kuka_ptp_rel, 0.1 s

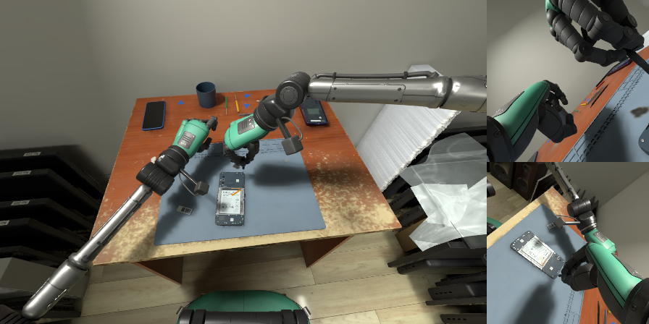R joints 100 36 -104 102 103 -46 -36, 460 1 848, 9 -7 -99, -5 100 -7, 0, tips 13 38 124, 21 48 122, 4 54 123, -9 33 67, -19 34 62. L joints 13 29 -27 104 -3 -8 23, 582 94 824, 73 -26 -63, -52 38 -76, 10, tips 17 -29 107, 18 -65 108, 6 -43 74, -10 -40 66, -21 -40 60. Torso joints 217. Base. Head 0 44. Camera 148 0 1258, 60 0 -80, 0 -100 0

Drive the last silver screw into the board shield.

R: PTP_REL {A1 -1.70, A2 -2.49, A3 2.31, A4 -4.63, A5 3.68, A6 -7.10, A7 -12.87}
R: GRIP(0.4)
L: PTP_REL {A1 -0.05, A2 0.02, A3 0.03, A4 0.03, A5 0.00, A6 0.03, A7 0.01}
L: GRIP(10.3)
